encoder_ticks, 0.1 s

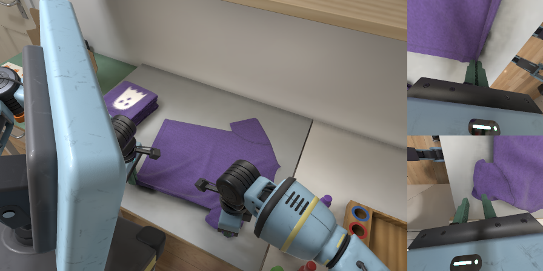R joints 139 62 -99 135 102 -89 -25, 367 -249 58, 0 0 -100, 99 13 0, 30. L joints 137 27 -103 119 -79 78 6, 403 72 26, 0 0 -100, -99 -12 0, 3. Torso joints 367. Base. Camera 55 -296 743, 62 25 -74, 39 -92 2
3627,2759,925,3585,3207,1031,1759,30,3602,2350,877,3398,1148,2937,2119,3,367,0,0,2048

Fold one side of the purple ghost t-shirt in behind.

3642,2764,940,3579,3232,1012,1751,30,3601,2350,877,3398,1148,2937,2119,5,367,0,0,2048
